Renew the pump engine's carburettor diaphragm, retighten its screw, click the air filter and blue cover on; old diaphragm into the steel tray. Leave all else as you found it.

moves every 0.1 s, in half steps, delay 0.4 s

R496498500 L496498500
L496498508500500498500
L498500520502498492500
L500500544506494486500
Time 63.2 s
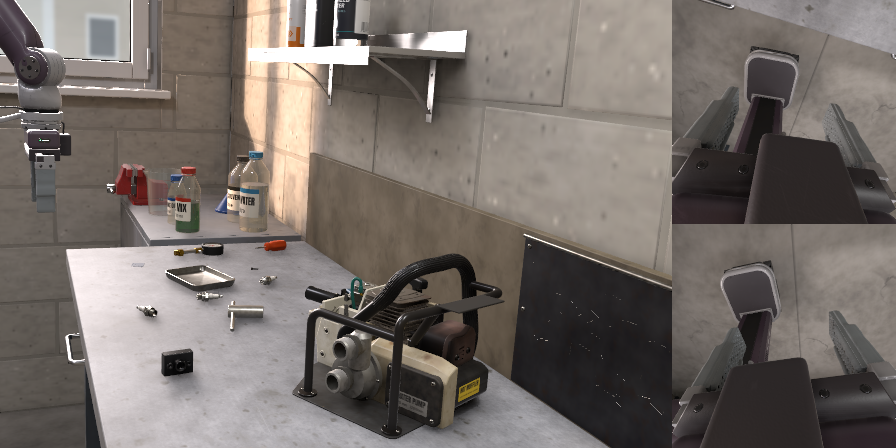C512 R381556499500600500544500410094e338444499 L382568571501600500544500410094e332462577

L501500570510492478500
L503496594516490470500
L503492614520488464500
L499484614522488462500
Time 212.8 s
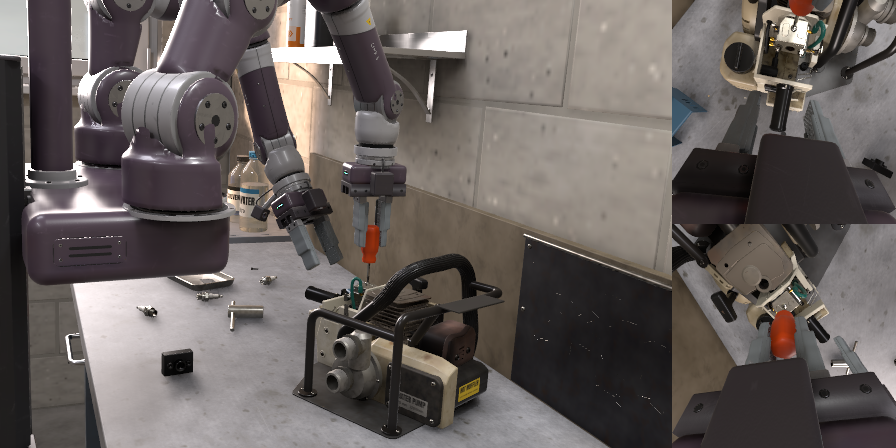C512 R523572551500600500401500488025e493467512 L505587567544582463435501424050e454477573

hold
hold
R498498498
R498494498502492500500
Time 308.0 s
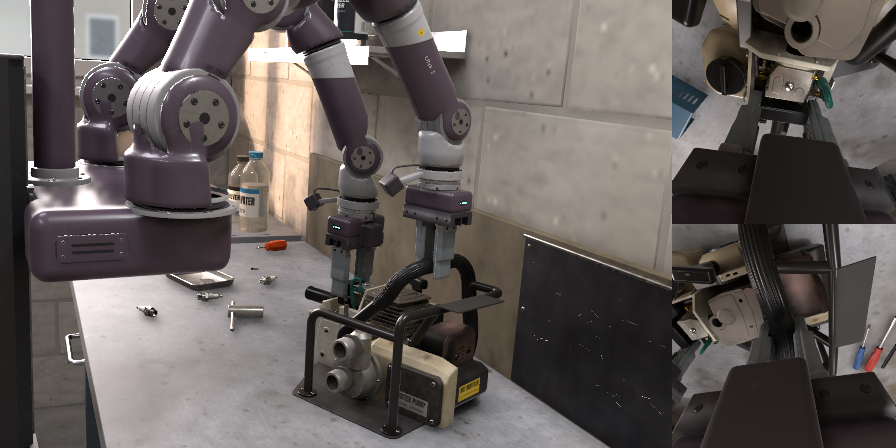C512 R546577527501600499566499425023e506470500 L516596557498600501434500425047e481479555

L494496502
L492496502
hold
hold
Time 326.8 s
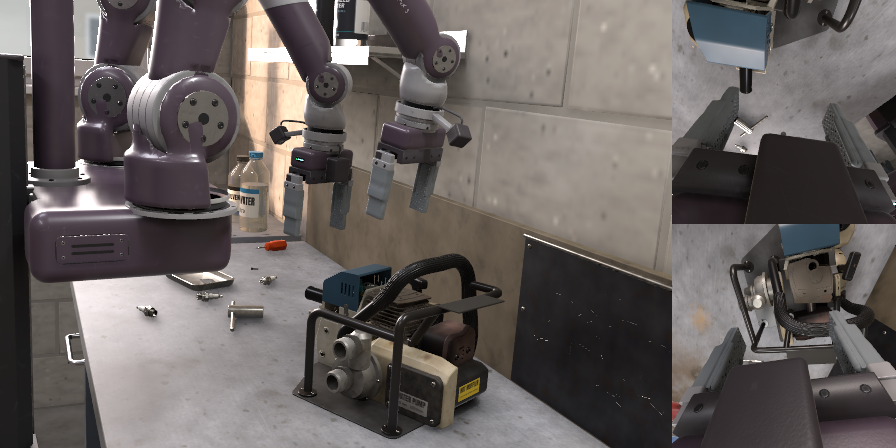C512 R530554525487598512567500574093e492455489 L500568547496600504432500427094e458457548

hold
hold
hold
hold
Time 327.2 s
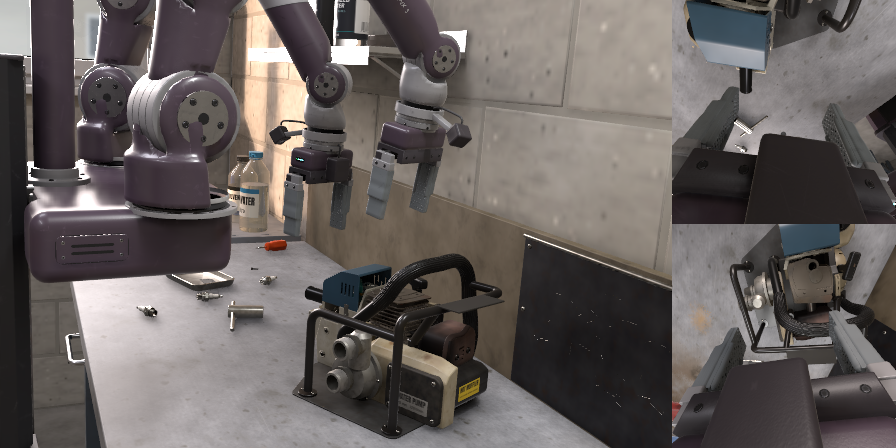C512 R530554525487598512567500574093e492455488 L500568547496600504432500427094e458457548

done
